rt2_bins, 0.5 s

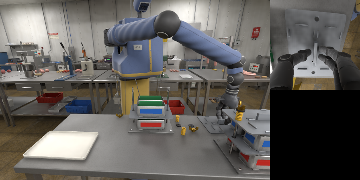R 682 340 35, -6 1 -100, -95 31 6, 23, tips 0 -23 176, 15 22 178, -15 22 178. Base. Camera 1241 -381 485, -92 25 -31, 27 96 -2

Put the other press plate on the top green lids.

0 128 128 128 128 128 128 233 128 132 128 128 124 128 128 124 128 128 128 128
